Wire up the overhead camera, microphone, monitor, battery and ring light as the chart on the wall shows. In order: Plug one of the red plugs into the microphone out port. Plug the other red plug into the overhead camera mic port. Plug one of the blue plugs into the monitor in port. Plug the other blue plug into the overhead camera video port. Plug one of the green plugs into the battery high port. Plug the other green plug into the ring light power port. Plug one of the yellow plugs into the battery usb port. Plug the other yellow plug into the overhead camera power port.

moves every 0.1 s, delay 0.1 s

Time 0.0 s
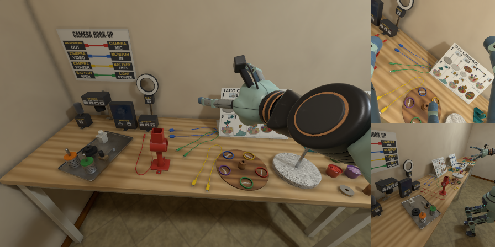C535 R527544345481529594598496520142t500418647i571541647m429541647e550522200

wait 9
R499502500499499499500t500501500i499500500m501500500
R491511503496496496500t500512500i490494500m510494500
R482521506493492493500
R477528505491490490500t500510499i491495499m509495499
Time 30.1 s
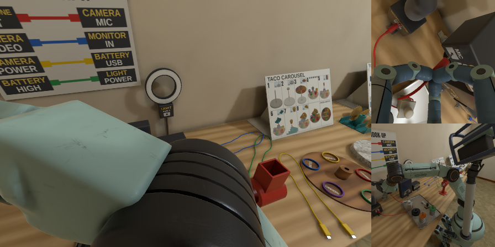C535 R403573323483580558573471562001t500492633i506504630m492507633e497533265

R502506505
R502505506
R502504506
R499502506
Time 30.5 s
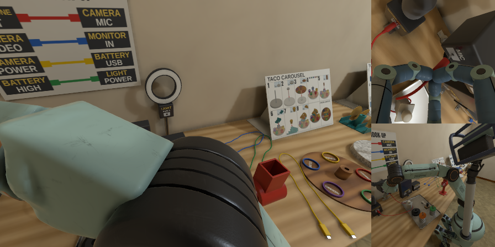C535 R404576325483580558573471562001t500492633i506504630m492507633e498533266

R497499508
R495498511t500507495i495497497m510492492
R495498512t500508494i494496496m511491491
R497499510t500510493i494496495m513491490
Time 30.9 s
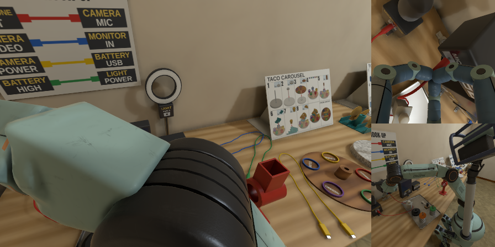C535 R402576328483580557572471562001t500491633i505504629m491506634e495536267

R498501508500500500500t500510493
R499502504
R501502500
R501501500
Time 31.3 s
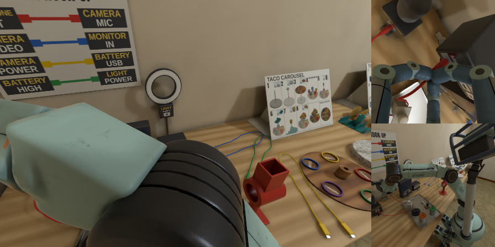C535 R402576328483580557572471562001t500491633i505503629m491506634e496535267

R500500500
hold
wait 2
R500500501
R499500504
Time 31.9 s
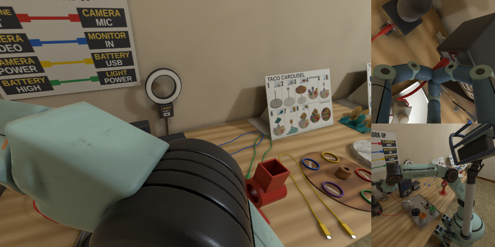C535 R403576327483580557572471562001t500491633i505503630m492507634e496535267

R498500507
R497500509
R497501511
R497501509
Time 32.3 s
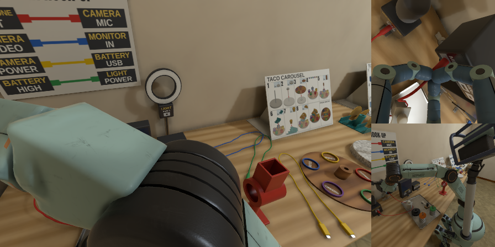C535 R402575329483580557572471562001t500491633i505503629m491506634e495536268

R498501507
R500501503
R501501498
R501501498
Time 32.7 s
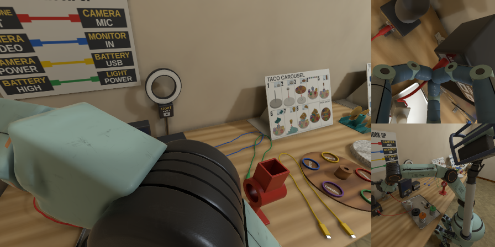C535 R403575328483580557572471562001t500491633i505503630m492507634e496535267

hold
Rt500507496i497498498m509493493
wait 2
Rt500507495i496497497
R500500499m509492492
hold
R500500498
Rt500508494i495497496m510492491
Rt500509494i494496496m511491491
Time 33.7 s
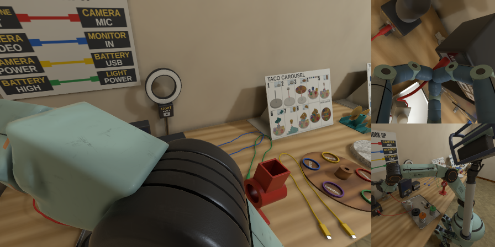C535 R403576328483580558573471562001t500492633i506504630m493507634e496535267

Rt500510493i493495494m512490489
R500500499t500508494i494496496m510491491
Rt500500497i501500499m503495495
R500500500t500492499i508504502m494500498
Rt500490500i510505503m491502499
Rt500490501m491503500
R500500500t500496500i505503502
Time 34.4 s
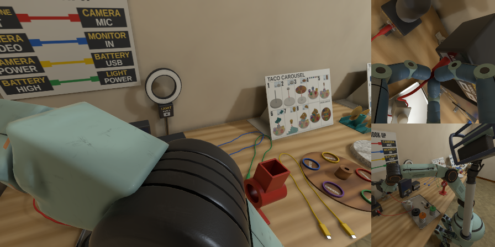C535 R403576328483580557572471562011t500486632i511506631m489507632e496535267

Rm498501500
Ri501501500
Ri501501500
hold
R500499499
R501497498i502501500
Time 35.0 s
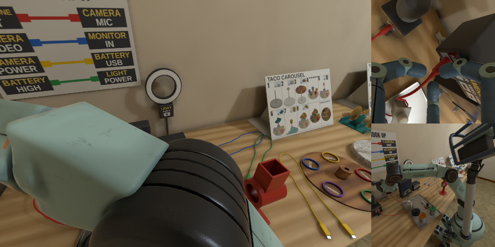C535 R403576328483580558572471562021t500482633i515509632m484509633e496535267

R502492495i501500500
R502487492
R503481488
R505476485
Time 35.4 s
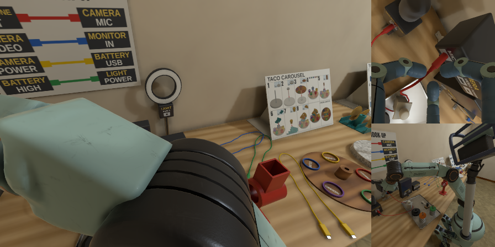C535 R403571325483580558572471562022t500482633i516509632m484509633e497534266

R504479487
R502490494
hold
hold
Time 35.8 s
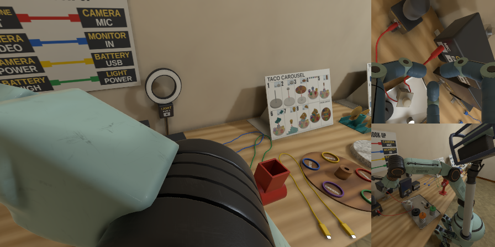C535 R405565321483580557572471562022t500482633i517509632m484509633e498533264

hold
R506501492498496495500t500488500i510506500m490506500
R513502484496492490500t500486501i512507501m488507501
R519504484494488490500
R521507489492486492500m495503500
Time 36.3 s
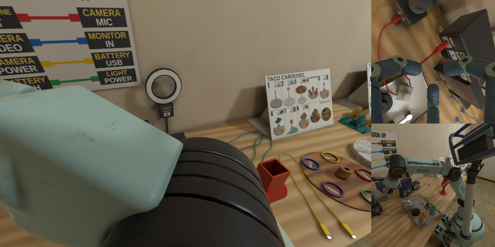C535 R409565316486584553564467569043t500470633i525514633m475515633e501530263

R523508492492485493500t500499500
R522509492492484493500
R520510493493485493500
R518511494494484493500
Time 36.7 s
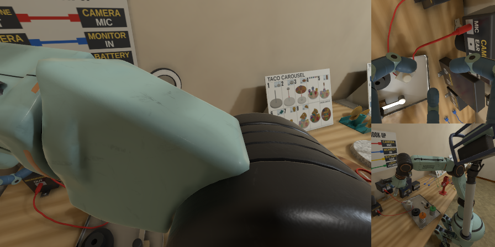C535 R417569313484590542545469584049t500468633i528516633m472516633e509526264

R514512495495484493500
R512512497495484493500
R510514498495484493500
R509516499495484493500
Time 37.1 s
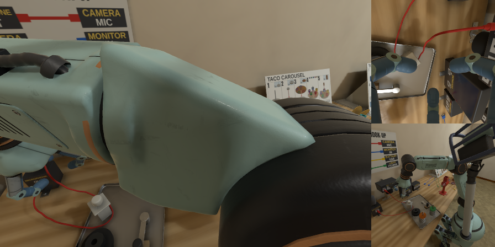C535 R424575310485594529517473595049t500468633i528516633m472516633e516523265

R509517500494483494500
R510519501494483495500
R511520501494483496500
R511522501493483497500
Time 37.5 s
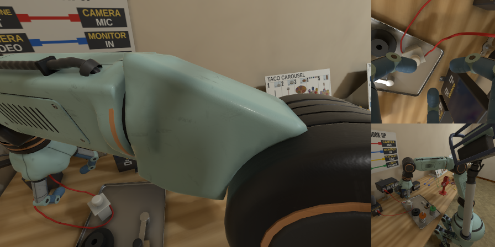C535 R428582310487597520494479598049t500468633i528516633m472516633e517523266

R511523501493483497500
R511524501493484498500
R509525499494487500500
R507523498496491501500
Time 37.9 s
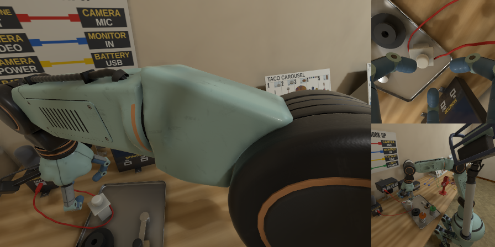C535 R433593309487599505466491594049t500468633i528516633m472516633e519523269

R503514499498495501500
hold
hold
hold
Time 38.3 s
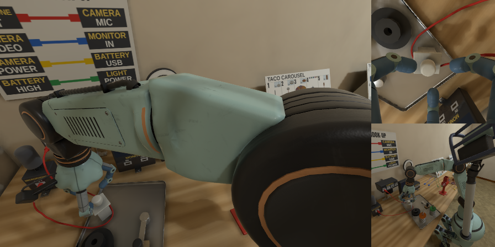C535 R434598309486599502460493591049t500468633i528516633m472516633e520523269

R504506500
R507513500
R506515500
R502514500
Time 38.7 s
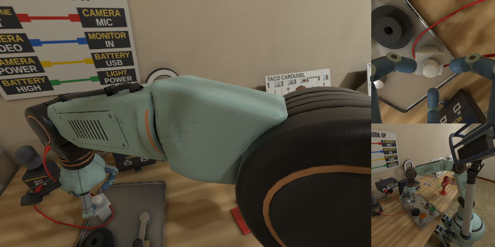C535 R436602309486599501460493592049t500468633i528516633m472516633e520523269

R500510500
R500506500
hold
hold
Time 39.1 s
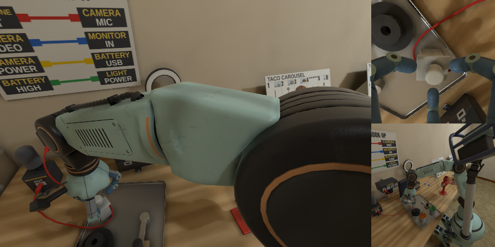C535 R437605309486599502460493592049t500468633i528516633m472516633e520523269

hold
Rt500505499i496498499m505497499
hold
Rm504498500
Rt500505500i495497500m504498500
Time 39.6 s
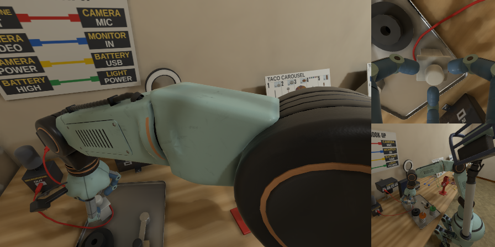C535 R437605309486599502460493592040t500472632i525514633m476514632e520523269

Rt500506500m504498500
Ri496498500m504497500
Rt500503500i495498500m504497500
Rt500502500i496498500m504498500
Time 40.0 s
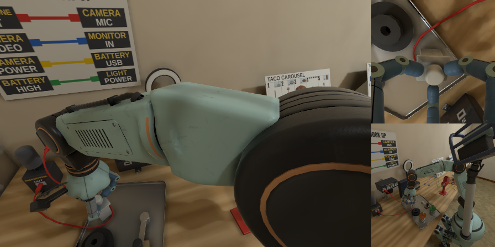C535 R437605309486599502460493592029t500478633i520512633m480511633e520523269

Rt500502500i496497500m504498500
Rt500503500i496497500m504498500
Rt500503500i500500499m501500500
Rt500504500i500501500m500501500
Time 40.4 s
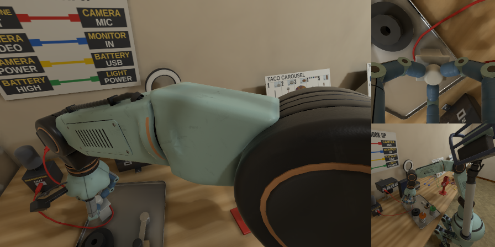C535 R436605309486599502460493592023t500481633i517509633m483509633e520523269

Rt500504500
Rt500500499i497498498m503498498
Rt500501498i494496496m506496496
Rt500503497i491495495m509494495
